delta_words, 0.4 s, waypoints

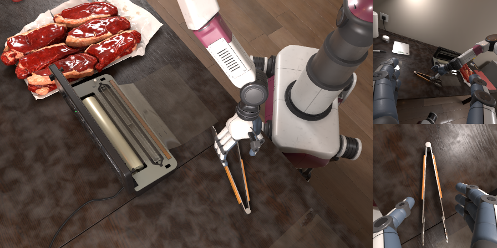R 221 988 404, -2 92 -39, -97 -11 -22, 77, tips 0 -48 145, 23 46 147, 0 46 147, -23 46 147. L 581 635 392, -93 29 -24, -34 -37 86, 126, tips 0 76 145, 23 -74 147, 0 -74 147, -23 -74 147. Camera 1088, 6 89 45, 100 -7 0

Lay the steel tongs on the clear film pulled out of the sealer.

R right 7 down 74 near 24 tipaway 0 open 1t500500500i500500500m500500500r500500500 L near 1
